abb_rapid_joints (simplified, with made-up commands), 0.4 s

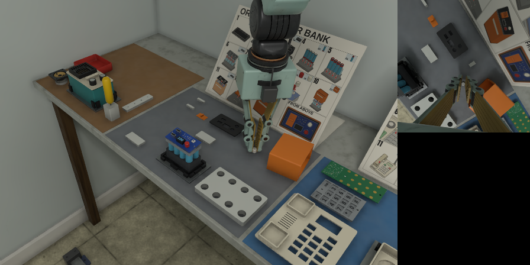R joints 40 44 104 0 31 2, 621 -498 41, 0 0 -100, -67 -75 0, 11. Torso joints 150. Camera 261 114 643, 52 -57 -64, -73 -69 1
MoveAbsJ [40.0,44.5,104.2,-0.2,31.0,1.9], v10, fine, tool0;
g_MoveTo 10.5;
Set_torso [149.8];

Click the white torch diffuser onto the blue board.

MoveAbsJ [33.1,39.6,106.7,-4.6,31.1,27.9], v300, fine, tool0;
g_MoveTo 0.0;
